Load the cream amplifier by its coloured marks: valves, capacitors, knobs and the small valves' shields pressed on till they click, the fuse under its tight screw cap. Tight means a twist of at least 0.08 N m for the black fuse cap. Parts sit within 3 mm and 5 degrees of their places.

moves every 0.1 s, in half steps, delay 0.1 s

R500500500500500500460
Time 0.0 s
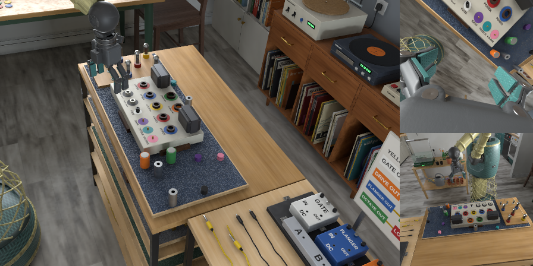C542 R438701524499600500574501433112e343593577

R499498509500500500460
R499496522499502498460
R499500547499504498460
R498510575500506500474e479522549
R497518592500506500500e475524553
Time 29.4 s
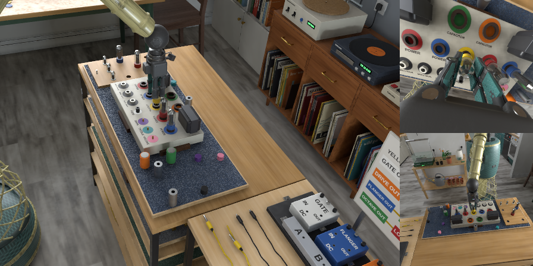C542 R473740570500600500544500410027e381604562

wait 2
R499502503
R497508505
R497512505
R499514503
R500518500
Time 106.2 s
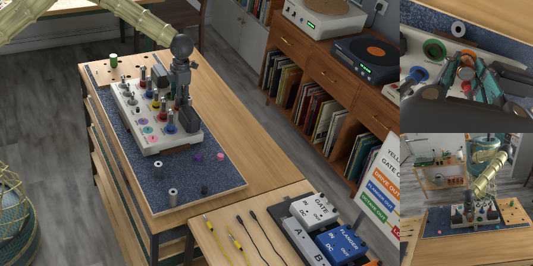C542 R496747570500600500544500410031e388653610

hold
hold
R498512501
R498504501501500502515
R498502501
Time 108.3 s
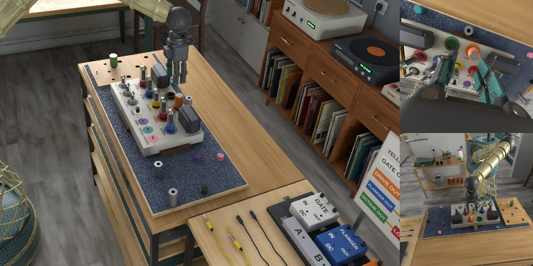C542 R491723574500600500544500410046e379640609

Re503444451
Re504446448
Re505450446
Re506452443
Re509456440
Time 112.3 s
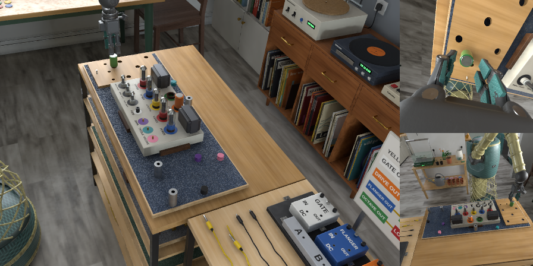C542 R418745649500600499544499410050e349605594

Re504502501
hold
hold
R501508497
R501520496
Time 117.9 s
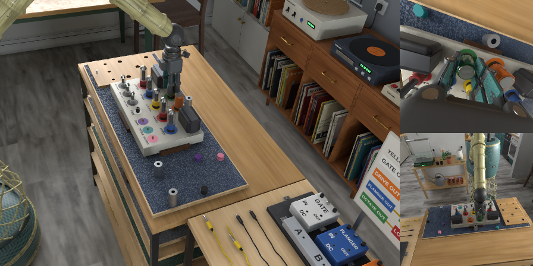C542 R487747588500600500544500410031e397615557

R500520500
R500522500
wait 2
R500512500
R500502500501500502515
hold
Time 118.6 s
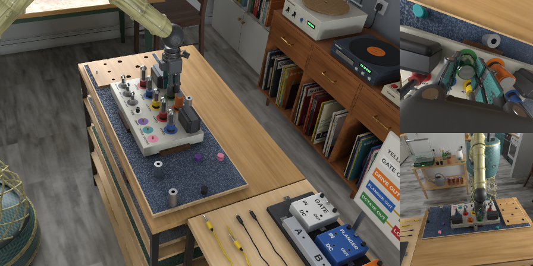C542 R487747588500600500544500410031e397615557

hold
R498496501
hold
hold
hold
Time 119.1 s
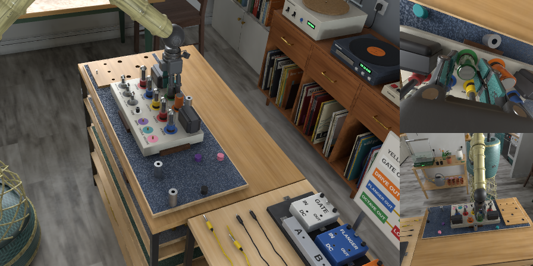C542 R487748588500600500544501410047e397615556

R500486500
R498470501
R497448503
R497430505
R501422508
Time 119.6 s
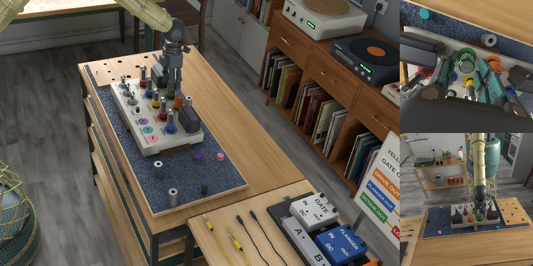C542 R487739588500600501544501410047e395613555

R501426510
R501444510
R500468506498500501500
R499486504
hold
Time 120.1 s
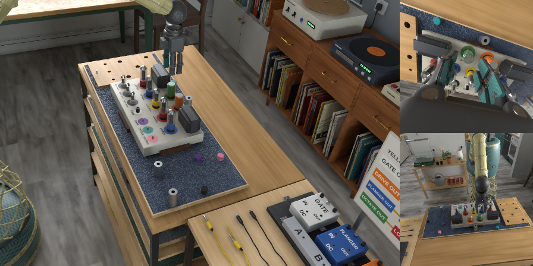C542 R487724590500600500544500410047e389607554

hold
hold
B502500496
B508500485
B516500470
R503502497 B523499455
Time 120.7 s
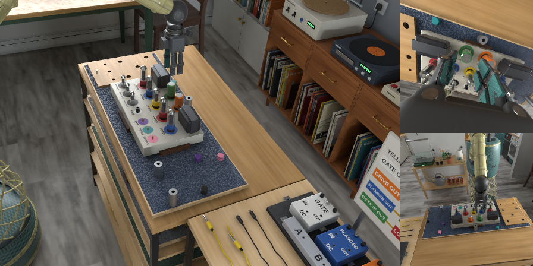C542 R489724587500600500542500409047e390607554

R503502495 B530498442
R500500494 B535498435
B537498432
B537497430
B535497433
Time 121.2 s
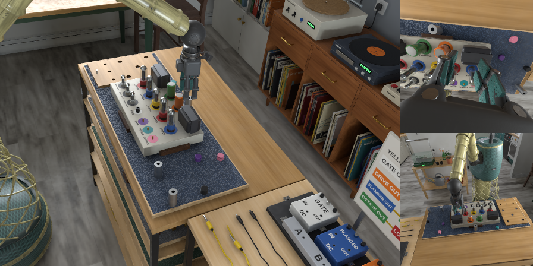C542 R505724547500600500522500402047e401607535

R499498496 B531498442
B526499454
R497498505 B519499466
R498498507 B510499481
R497496503
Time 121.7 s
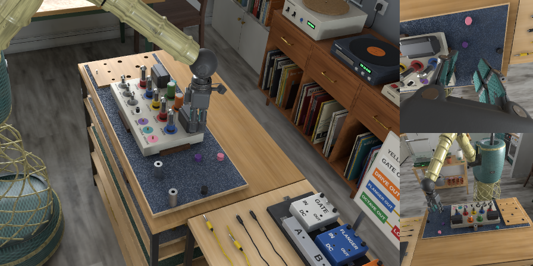C542 R513725507499600500501500400047e408607517

R497494505
hold
hold
hold
hold
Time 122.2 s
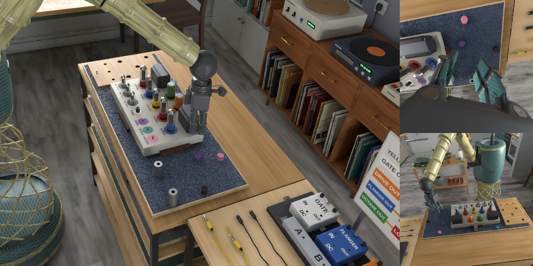C542 R513724506499600500501500400047e408607516

hold
R503492508500498500493 B500500500
R506492513500494500500
R511516521500488500500
R513546527500480500500
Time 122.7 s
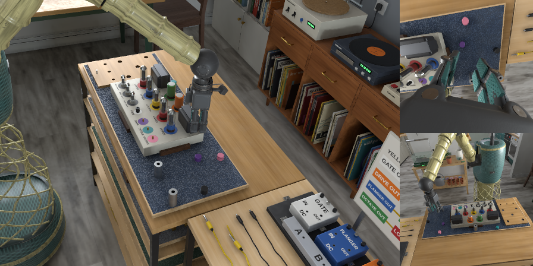C542 R514723507500600500503500400039e408607517

R512574523500474500500
R509588514500468500500
R504594505499466498500
R501592504499466498500
R499584504500472500500
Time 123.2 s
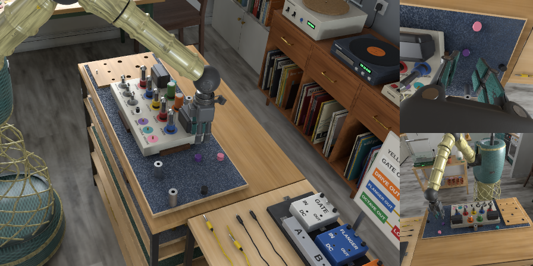C542 R516743512499600500528500404040e418616514

R499572503502480499500
R498552501501488497500
R497530499
R498510501
R499502503
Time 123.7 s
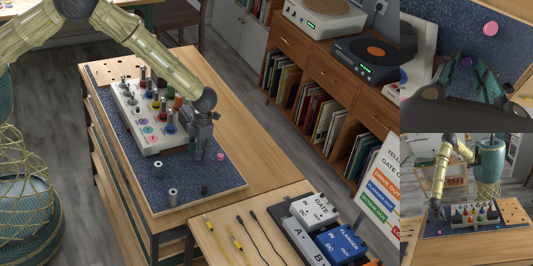C542 R516761512500600500544500410040e424625511

hold
hold
R498510501
R498522501
R501528502
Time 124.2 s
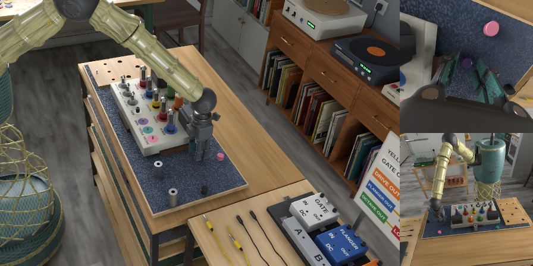C542 R516762512500600500544500410040e425625511

R503526501
R500514500
hold
hold
R499498503500500500469
